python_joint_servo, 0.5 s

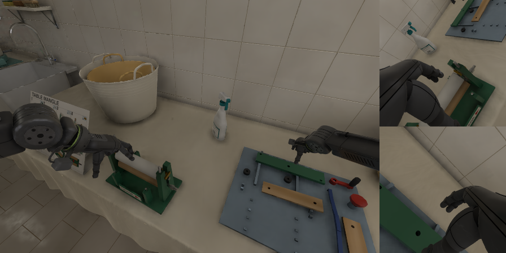R joints 88 65 -115 77 60 -39 62, 580 -489 118, -1 0 -100, 89 -46 -1, 69, tips 13 -1 105, 20 80 105, 5 81 105, -9 33 56, -18 33 50. L joints 116 66 -115 123 97 -49 3, 449 180 281, -3 3 -100, -61 79 5, 81, tips 13 11 103, 20 -89 104, 6 -90 105, -9 -34 56, -18 -33 50. Torso joints 743. Base. Camera 139 -7 660, 77 -6 -63, -7 -100 0
right.servo_j([1.533, 1.135, -1.998, 1.344, 1.040, -0.689, 1.074])
right.gripper.move(0.069)
right.move_thumb(0.013, -0.001, 0.105)
right.move_index(0.020, 0.080, 0.105)
right.move_middle(0.005, 0.081, 0.105)
right.move_ring(-0.009, 0.033, 0.056)
right.move_little(-0.018, 0.033, 0.050)
left.servo_j([2.017, 1.145, -2.007, 2.145, 1.685, -0.851, 0.044])
left.gripper.move(0.081)
left.move_thumb(0.013, 0.011, 0.103)
left.move_index(0.020, -0.089, 0.104)
left.move_middle(0.006, -0.090, 0.105)
left.move_ring(-0.009, -0.034, 0.056)
left.move_little(-0.018, -0.033, 0.050)
torso.move(0.743)
base.move(0.000, 0.000, 0.000)

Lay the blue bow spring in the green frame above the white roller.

right.servo_j([1.424, 1.067, -1.989, 1.246, 0.970, -0.626, 1.200])
right.move_thumb(0.013, -0.002, 0.105)
left.move_index(0.020, -0.089, 0.105)
left.move_middle(0.006, -0.089, 0.105)
